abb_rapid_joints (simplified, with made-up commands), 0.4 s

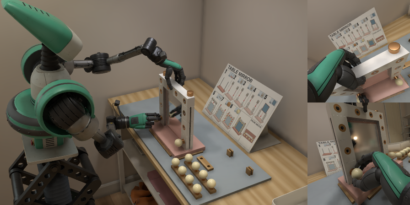R joints 39 -11 -84 59 -57 -95 153, 512 114 77, 91 14 -39, 35 -77 54, 30, tips 14 25 124, 24 69 125, 6 71 125, -10 43 56, -22 42 51. L joints 76 21 -55 96 44 -91 61, 565 -1 300, 0 -19 -98, -100 -1 0, 30, tips 15 -24 124, 21 -69 125, 4 -70 125, -14 -70 122, -27 -70 109. Torso joints 265. Base. Camera -106 -1275 1026, 35 80 -49, 91 -41 -2
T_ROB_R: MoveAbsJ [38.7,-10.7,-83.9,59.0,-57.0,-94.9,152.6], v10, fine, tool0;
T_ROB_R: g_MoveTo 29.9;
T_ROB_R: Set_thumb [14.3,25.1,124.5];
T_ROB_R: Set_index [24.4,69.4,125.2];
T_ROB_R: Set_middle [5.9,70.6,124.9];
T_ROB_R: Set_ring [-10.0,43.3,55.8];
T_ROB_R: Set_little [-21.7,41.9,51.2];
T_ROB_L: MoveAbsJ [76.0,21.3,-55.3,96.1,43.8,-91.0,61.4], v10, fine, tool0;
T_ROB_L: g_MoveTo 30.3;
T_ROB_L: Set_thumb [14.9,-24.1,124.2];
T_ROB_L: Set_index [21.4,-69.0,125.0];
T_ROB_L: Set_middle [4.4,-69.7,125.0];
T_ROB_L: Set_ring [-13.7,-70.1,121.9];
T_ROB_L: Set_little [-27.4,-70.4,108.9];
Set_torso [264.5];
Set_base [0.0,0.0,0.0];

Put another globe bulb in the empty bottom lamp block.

T_ROB_R: MoveAbsJ [38.7,-10.5,-83.9,59.4,-57.0,-95.0,152.5], v10, fine, tool0;
T_ROB_R: g_MoveTo 46.8;
T_ROB_R: Set_thumb [15.1,14.3,123.5];
T_ROB_R: Set_index [24.3,77.5,125.1];
T_ROB_R: Set_middle [5.9,79.8,124.9];
T_ROB_R: Set_ring [-10.0,42.3,57.8];
T_ROB_R: Set_little [-21.7,41.9,54.2];
T_ROB_L: MoveAbsJ [76.0,21.3,-55.3,96.0,43.7,-90.9,61.5], v10, fine, tool0;
T_ROB_L: g_MoveTo 15.2;
T_ROB_L: Set_thumb [16.9,-55.1,113.2];
T_ROB_L: Set_index [20.7,-53.3,120.1];
T_ROB_L: Set_middle [4.5,-60.9,122.0];
T_ROB_L: Set_ring [-12.7,-66.1,120.9];
T_ROB_L: Set_little [-27.4,-69.8,108.8];
Set_base [0.1,0.0,0.0];
